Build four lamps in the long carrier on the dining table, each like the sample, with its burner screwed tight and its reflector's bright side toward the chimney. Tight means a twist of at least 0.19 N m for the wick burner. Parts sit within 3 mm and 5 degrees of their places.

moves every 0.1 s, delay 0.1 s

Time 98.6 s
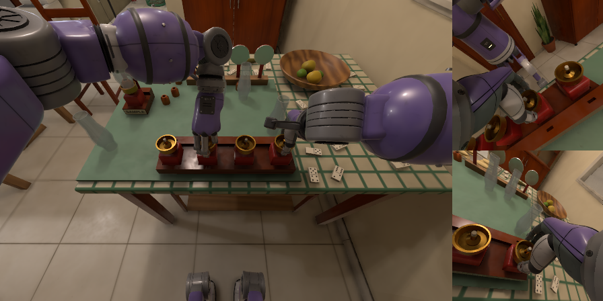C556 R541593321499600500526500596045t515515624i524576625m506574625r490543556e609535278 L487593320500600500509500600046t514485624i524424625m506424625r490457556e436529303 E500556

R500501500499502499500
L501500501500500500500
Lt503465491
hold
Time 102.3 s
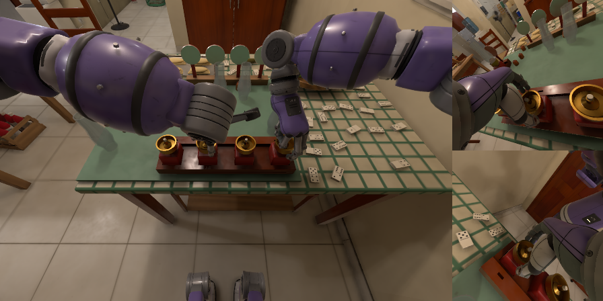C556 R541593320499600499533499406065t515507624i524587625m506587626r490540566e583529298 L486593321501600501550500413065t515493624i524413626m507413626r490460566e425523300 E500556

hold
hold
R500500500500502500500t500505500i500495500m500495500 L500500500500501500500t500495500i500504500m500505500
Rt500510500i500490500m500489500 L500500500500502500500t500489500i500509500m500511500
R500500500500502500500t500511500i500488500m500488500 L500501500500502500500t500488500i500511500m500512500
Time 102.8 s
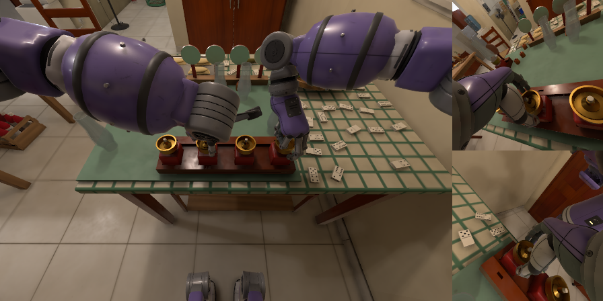C556 R541593320499600500533500406063t515508624i523585625m506586626r490540566e583529298 L486593321500600500550500413063t515492624i524414626m507414626r490460566e427523300 E500556

R500500500500502500500t500511500i500489500m500488500 L500501500500502500500t500494500i500511499m500512499
R500500500500502500500t500499500i500499500m500499500 L499500500500502500500t500503500i500505500m500506500
R500500501500505500500t501513498i499495499m500494498r500500498 L500500501500505500500t501493499m500503498
R500501501500516500500t502526495i499489498m499489496r500500497 L500500500500515500500t502478497i499507499m499507497r500500498
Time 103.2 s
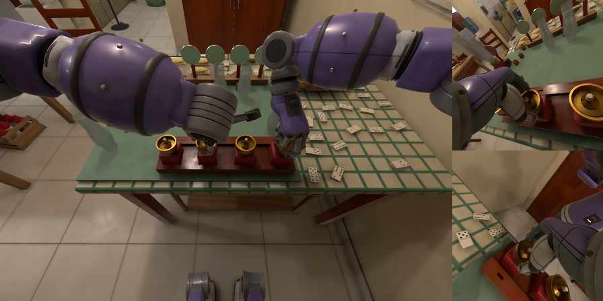C556 R541593320499600500531500405049t514513625i524577626m506577626r490540566e583529298 L486593321500600500547500412048t515488625i524424625m507425626r490460566e426523300 E500556

R500501500500528500500t504535491i498483496m499483494r500500497e511501494 L500500500500528500500t503464492i499513497m499512495r500500497e477492491
R499500500500541500500r500500497 L500500501500542500500t502464490i499515496m499515495
R499500501500551500500t504535490i498481496m500481494r500500497 L500500502500552500500t502464490i498518496m500517495r500500497e458490476
R499500501499557500500r500500497e534502477 L500500502500556500500r500500497
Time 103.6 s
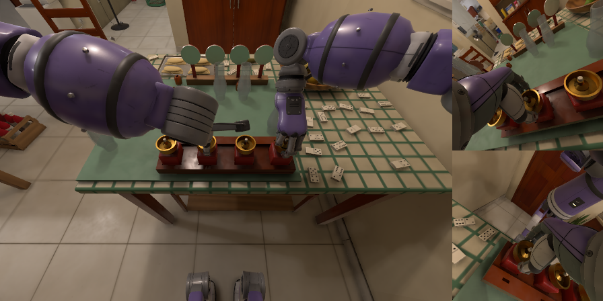C556 R541593320500600500494500400046t515515624i524576625m506576625r490540563e588529295 L486593321500600500512500401045t515485624i524424625m506425625r490460563e417521296 E500556

R500500501499555500500t503535490r500500497 L500500501500555500500
R500501501500549500500 L500500501500550499500r500500497
R500501500500542500500r500501497e528498474 L501501500500544499500e492478489
R500500500500539501500 L501501500499539499500
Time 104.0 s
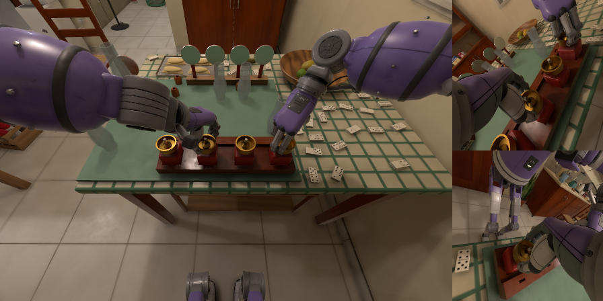C556 R541593321500600500426500433046t515515624i524576625m507576625r490540559e602531286 L486593321499600500440499420045t515485624i523424625m506426625r490460560e403516286 E500556

R500500501499533501500 L500500501499532499500r500499498
R500500500500527501500i498482496r500501499 L500500502500526500500e508486502
R499500500500524500500 L500500502501524500500e498511502
R499500500500522500500 L500500501501524500500t501465490r500499499
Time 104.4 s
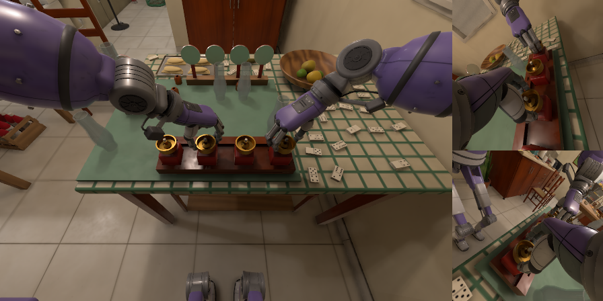C556 R541593321500600500403500475046t515515624i524576625m507576625r490541557e610529276 L486593321500600500410499457045t516485624i523424625m506426625r490459557e406506286 E500556

R499500501500524500500r500501499 L500500500500525500500
R501500501500531500500e513491481 L500501500500532500500
R501501500500539500500 L500500500500539500500r500499499
R501501500500541500500e510487483 L500500499500542500500
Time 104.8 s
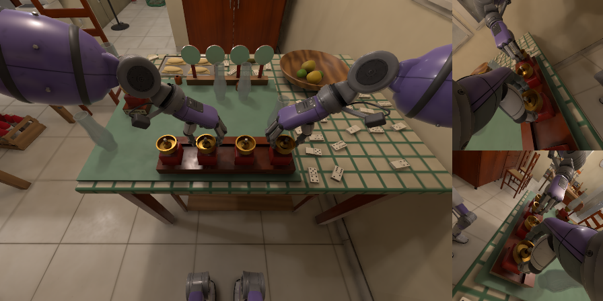C556 R541593321500600500401500513046t515515624i525575625m507576625r490543556e615527270 L487593322499600500400499493045t515484624i523423625m506425625r490458556e404518287 E500556

R500501500499540501500 L501500499500541500500
R500501500499537501500e505503491 L501500500500538500500e514509509
R500501499499538500500e504516493 L500500500500538500500
R500501500500541499500e500523500 L500500500500541501500
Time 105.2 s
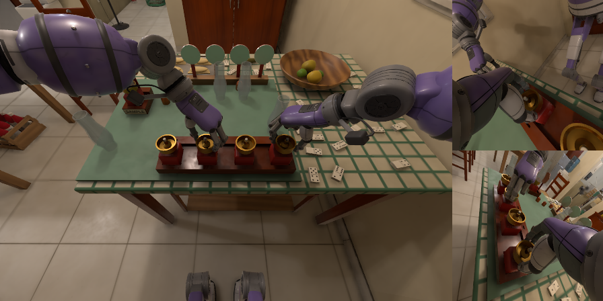C556 R541593321500600499423500564046t514515624i524575625m507576625r490543556e618524264 L487592321501600500413500549045t515484624i523423625m506425625r490457556e411526293 E500556

R501501500500545499500t506536490 L500500500500544501500
R501501500500550500500 L500501500500549501500e541502516
R501501500500555500500 L500501499501554501500
R500500500500551499500 L500500499501550501500e540498512
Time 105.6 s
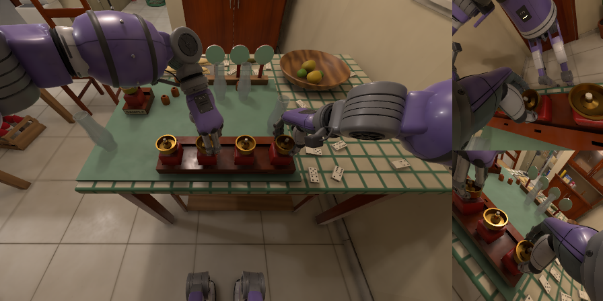C556 R542593321499600499475501597046t514515624i524575625m507576625r490543556e617532267 L487593321501600499458501591045t515484624i523423625m506425625r490457556e426528300 E500556

R500500500500540499500 L499500500500539501500
R500500500500525499500 L499500500501524501500
R500500500499511499500 L499500500501510500500
hold
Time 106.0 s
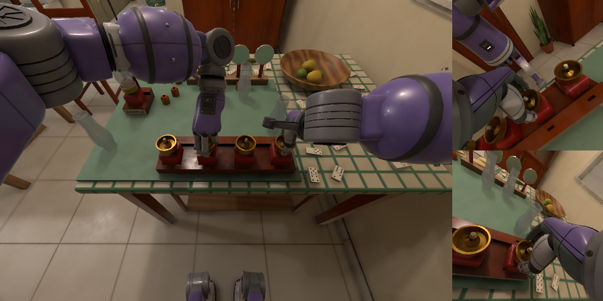C556 R542593321499600500529500596046t514515624i524575625m507576625r490543556e608535279 L487593320500600499512501599045t514484624i523423625m506425625r490457556e438528303 E500556

L500500501
hold
hold
R500500500500499500500t505531492i498485497m499485496 L499500500500499500500t501470493i499516497m500515496
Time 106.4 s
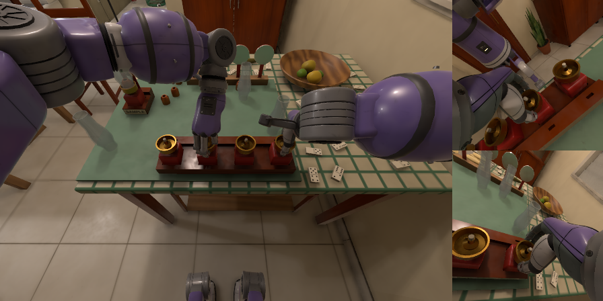C556 R542593321500600500534500594046t515515624i524575625m507576625r490543556e607535280 L487593320500600500516500599045t514484624i523423625m506425625r490457556e438528304 E500556

R500500500500498500500t502513498i499494499m500493498 L499500500500498500500t500487498i500507499m500507498
R500500500500498500500t499500500i500501500m500501500 L500500501501497500500t500501500i500499500m500499500
R500500500500496500500t499499500i500501500 L500500501501496500500t501501500
R500500500500487500500t500499500i500501500m500502500 L500500501500487501500t501501500i499498500m500499500e493498498
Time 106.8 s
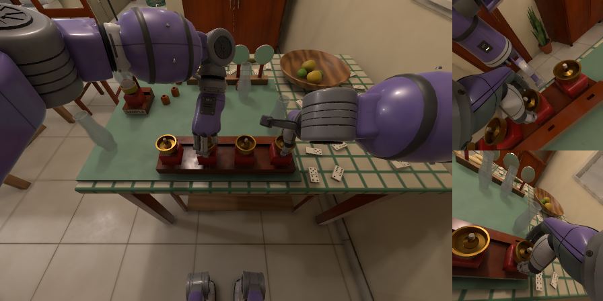C556 R542593321500600500532500595048t515514624i524576625m507577625r490543556e607535280 L487593320500600500514500599047t514485624i524423625m506424626r490457556e438528303 E500556

R500500500500475500500t500499500i500502500m500502500 L500500500500476500500t501502500i499498500m500499500
R500501500499461500500t500496500i500504500m500504500 L500500501500461500500t501504500i500496500m500496500r500500501e471499492
R500501500499450501500t500492500i500510500m500509500r500498505 L500500501500450500500t501509500i500491500m500490500r500502505
R500500500500449501500t500494500m500507500r500499505e520490468 L500500501500449500500t501507500m500491499r500501505
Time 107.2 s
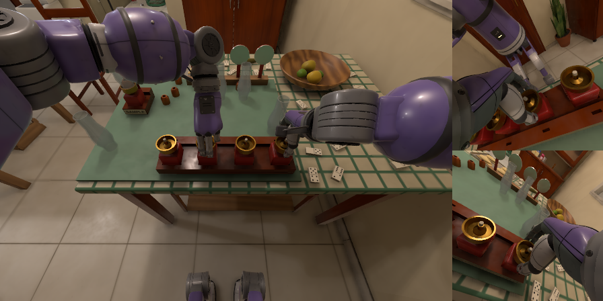C556 R541593321500600499499501600053t515511624i525579625m507580625r490543556e613534272 L487593321500600500481500598053t514488624i523419625m506421626r490457556e431528302 E500556

R500499501501454501500t500498500i499505500r500500506 L500500500500454499500t500503500i500496500m500495500r500501505
R500499501500457501500r500499506e505489491 L499500501500457499500r500501505e465493483
R500500501500459501500 L499500501500458499500t500499500i500501500m500501500r500501505
R500499501500460501500i500499500 L500499501500460499500
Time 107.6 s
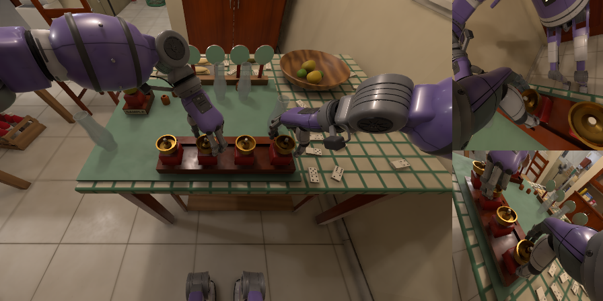C556 R541594321501600499435501576066t515506624i524587625m507586625r490542563e619530263 L487593321499600500422499563066t515494624i523412625m506413626r490459562e415527295 E500556

R500500501500458501500r500500501 L499500500500459499500
R499499501501457501500r500500501e491510516 L499500500500458500500r500500501e480481483
R498500499500457501500 L500500500500457500500e490465487
R499500498500461501500 L500499500500462499500
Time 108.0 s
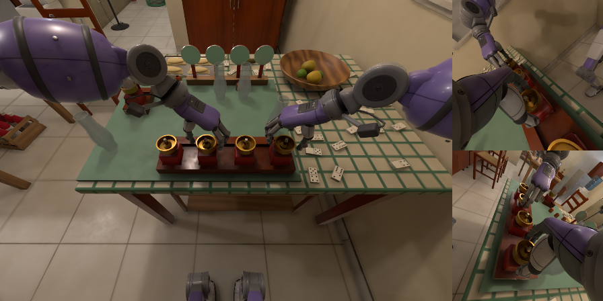C556 R542593321500600499406500535065t515506625i524587625m507586625r490540565e617531267 L487593321499600500401499517065t515493624i523413625m506413625r490459565e405522288 E500556

R499499499500470501500 L500499500500470499500
R499500500500474500500 L499500500500474500500e507473498
R500501500500476500500 L500500499500476500500e501490498
R500500500501475500500 L500500499500476500500e491513497
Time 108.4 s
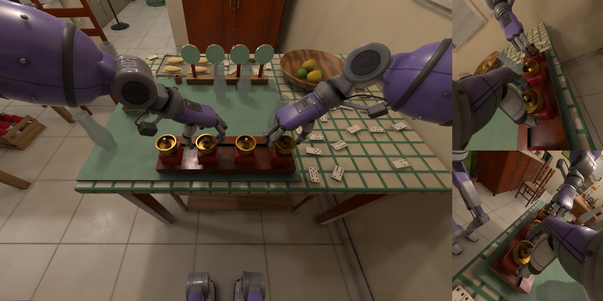C556 R541593321499600499402499480065t515507625i524586625m507586625r490540566e611533275 L486593321499600500407499462065t515493624i523413625m506413625r490460566e406508286 E500556

R500500500501469500500 L500501500500469500500
R499500500500464499500 L499500502500463500500
R500501500500460499500 L499499502501459499500
R500501500500453500500e468498528 L500499501501452499500e516515515
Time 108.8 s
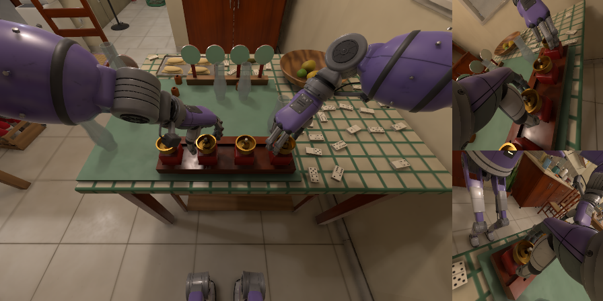C556 R541593321499600499420499440065t515507625i524586625m507586625r490540566e604535283 L486593321499600499432499427065t515493624i523413625m506413625r490460566e403515285 E500556

R500500499500447500500 L500499500501446500500
R500499499501442500500e464493525 L500500500500442500500e544508530
R500500500501443500500e469489520 L500500499500443500500
R500500500501453500500e474483516 L500500499500452501500
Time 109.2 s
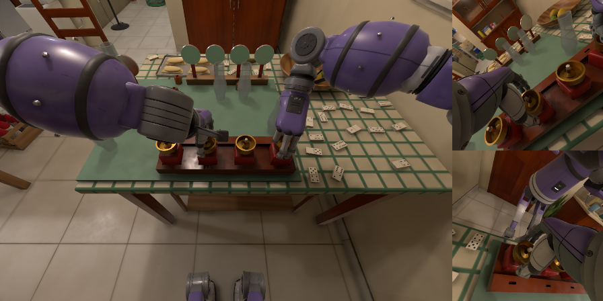C556 R541593320499600499481499402065t515507625i524586625m507586625r490540566e590534294 L486593321500600500499500400065t515493624i523413625m506413625r490460566e413521294 E500556

R501500499500464499500e481484511 L500501498500463501500
R501499500500480499500 L501500499500480501500
hold
L500500500
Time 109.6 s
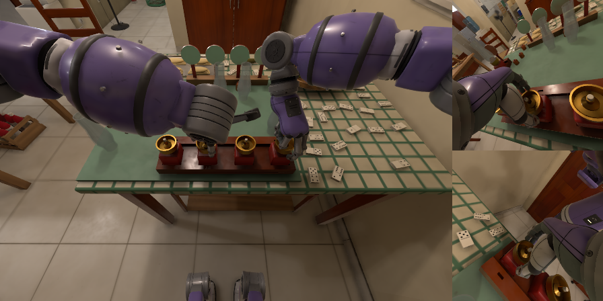C556 R541593320500600499533499406065t515507625i524586625m507586625r490540566e583528298 L486593321500600500550500413065t515493624i523413625m506413625r490460566e426524300 E500556

L499500500500500500500
hold
L500500500
Rt500503500i500497500m500496500 Lt500497500i500503500m500503500
